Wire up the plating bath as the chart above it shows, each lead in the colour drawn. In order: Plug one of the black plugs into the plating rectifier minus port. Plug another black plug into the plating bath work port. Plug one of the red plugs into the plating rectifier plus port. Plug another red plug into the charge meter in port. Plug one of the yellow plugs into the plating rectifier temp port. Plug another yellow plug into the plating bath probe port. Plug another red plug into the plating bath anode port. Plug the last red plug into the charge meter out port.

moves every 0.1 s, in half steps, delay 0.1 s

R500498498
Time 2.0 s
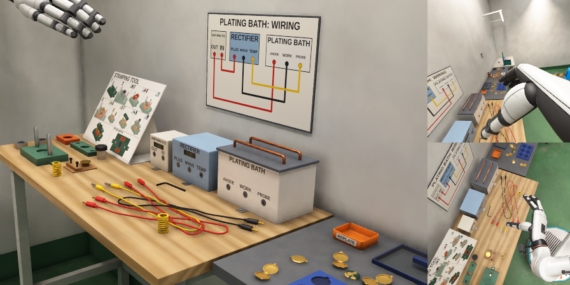C515 R422512576574564520543477412136t521485675i530648677m506649678r482650673l460647646e320466495

Ri499500500m500498500
Ri497500500m500473498r500485502l500497502
Ri494500500m501437479r501441491l502469509
Ri493500499m502423446r502417458l509424494
Rm503446439r503430425l510414454
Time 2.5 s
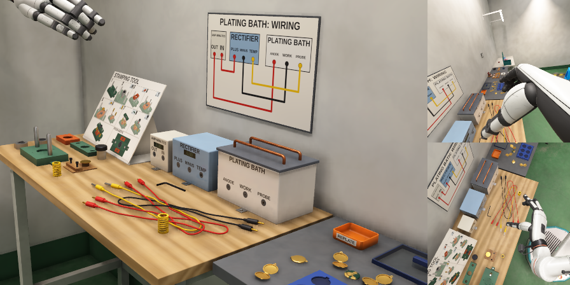C515 R422512576574564520543477412110t521484675i524647677m507584654r483588660l464608655e320466495

Rm502478457r502469435l506446436
Rm501495484l501487452
Rm500499491r501500491l499502479
Rm500500494r501500497l501500495
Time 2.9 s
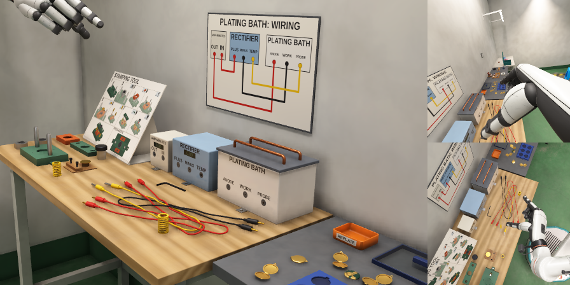C515 R422512576574564520543477412097t521484675i522643678m509562610r485557596l469555589e320466495

Rl501500497 B503498504
Rl501500497 B511492513
B522483525
B533475536
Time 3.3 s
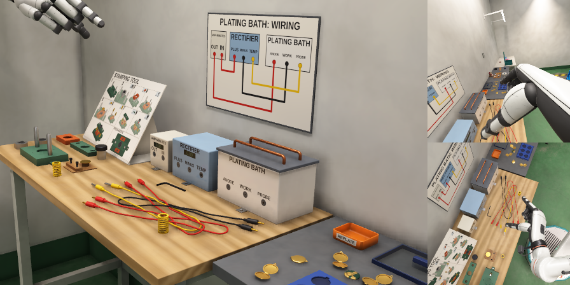C515 R423511579574564523546477414097t521484675i522643678m509562606r486557594l469555585e325466494

B542470546
B547467552
B550465556
B550466555
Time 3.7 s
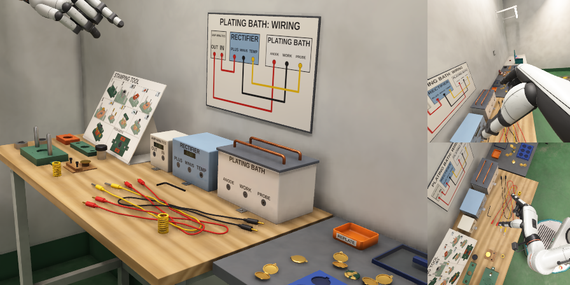C515 R432512589569564533558477422097t521484675i522643678m509562606r486557594l470555585e347466490

B548468553
B540472546
B533476539
R497498496 B523482527
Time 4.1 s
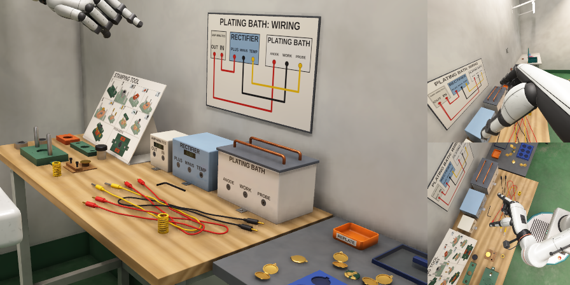C515 R438512601564564543569477431097t521484675i522643678m509562606r486557594l470555585e368466491

B512491514
hold
hold
hold
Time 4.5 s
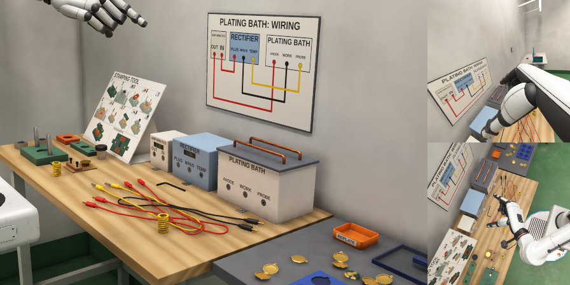C515 R438512603563564545571477433097t521484675i522643678m509562606r486557594l470555585e372466491

hold
hold
R501502498
R499510497e500510500
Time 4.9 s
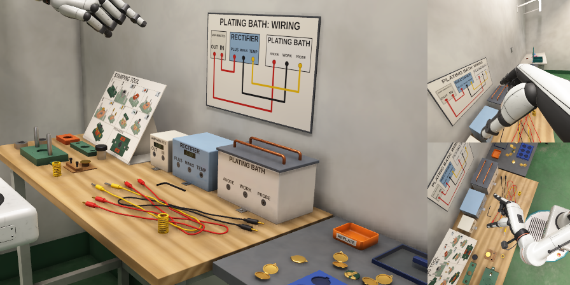C515 R438512603563564545571477433097t521484675i522643678m509562606r486557594l470555585e372466491

R499520497e500522500
R502530497e500534500
R502540497e500540500
R501550498e500542500
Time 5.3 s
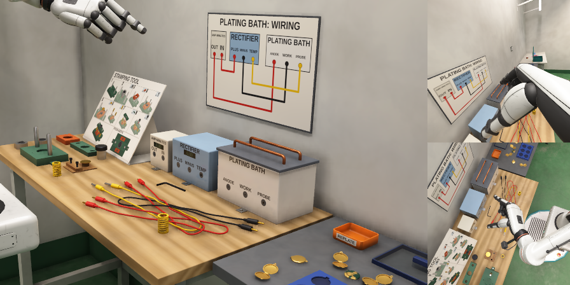C515 R438519602563564545571477433097t521484675i522643678m509562606r486557594l470555585e372473491

R501548498e499542502
R501544498e500542500
R500542496e500542500
R500540496e500540500
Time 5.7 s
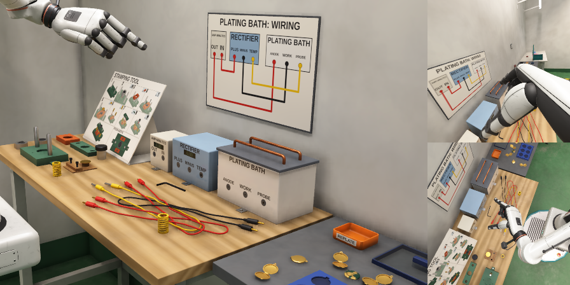C515 R438529603563564545571477433097t521484675i522643678m509562606r486557594l470555585e372482491

R501538498e500540500
R501536498e500540500
R501540498e500542500
R501542498e500542500
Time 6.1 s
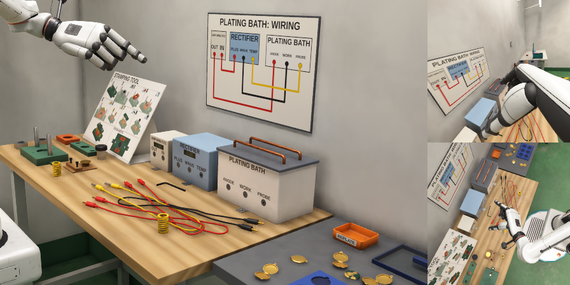C515 R438538603563564545571477433097t521484675i522643678m509562606r486557594l470555585e372491491

R501538498e500542500
R500540496e500542500
R500540496e501542498
R501540498e500542500
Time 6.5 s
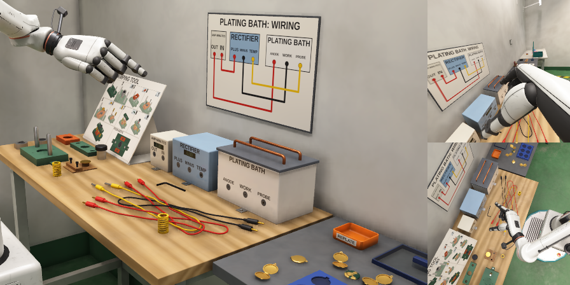C515 R438548602563564545571477433097t521484675i522643678m509562606r486557594l470555585e372500491

R501538498e500542500
R501540498e500542500
R501538498e500540500
R501536498e500542500
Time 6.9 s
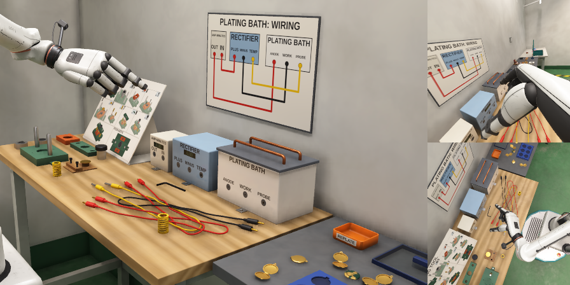C515 R438556603563564545571477433097t521484675i522643678m509562606r486557594l470555585e372509491

R499526497e499540497
R499514497e499526497
hold
hold
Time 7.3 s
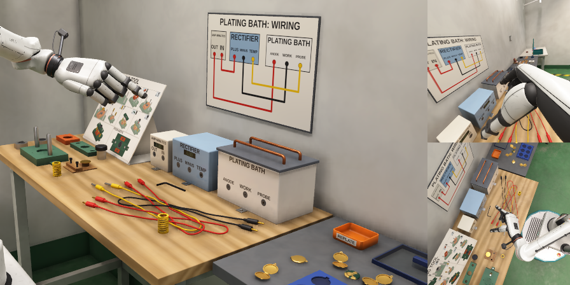C515 R438560603563564545571477433097t521484675i522643678m509562606r486557594l470555585e372515491

hold
hold
hold
R513518498496504502500t500504501i500497500
R526538500492506505500t500510501i500492500
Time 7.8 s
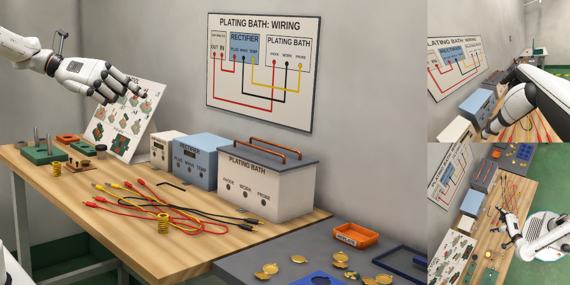C515 R438561602563564544571477433097t521484675i522643678m509562606r486557594l470555585e372515492

R541560502488510504500t500514501i500492499
R551574497484514507500t500513500i500494498
R556582493485516509500t500512500i500492499
R560580487488516509500t499513500i499488500
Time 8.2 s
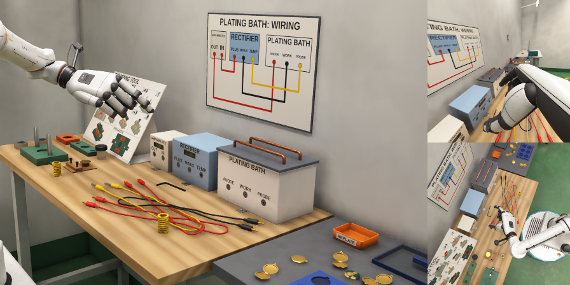C515 R448575602563571532566474429075t522501677i522632678m509562606r486557594l470555585e374516504

R561576481489516510500t500513500i500486500
R561572474489518510500t500512500i500487499
R563568466491520511500t501510499i500487491
R565556463493520512500t500509494i500488484
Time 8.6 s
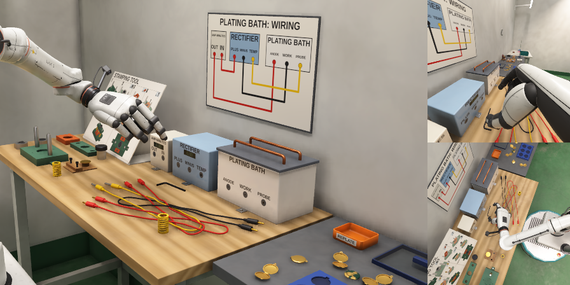C515 R461593597560578517558472424051t521516677i522614677m509562606r486557594l470555585e379519515

R573538451494522513500t500510487i502488481
R576518441497524512500t500508485i502490488
R579506433499526513500t500503492i502490495
R574502433502526513500t501506490i500497499
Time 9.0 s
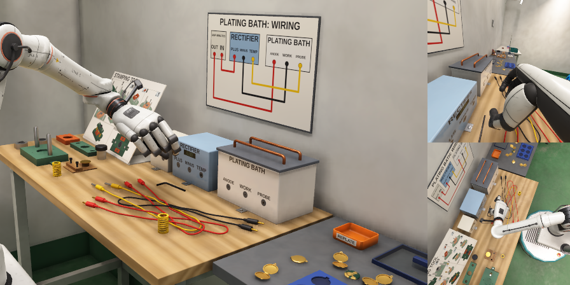C515 R477601585554584504546475415030t522528662i524598657m509562606r486557594l470555585e386521520

R572502429504526509500t502510493i500496500
R570504425505528508500t500503499i500497499m500500499l501501499
R566506423507528507500t500508500i502489496m500500496r500501497l501501497
R564510422510526506500t500499499i500499500m500500501r499500500l501500500
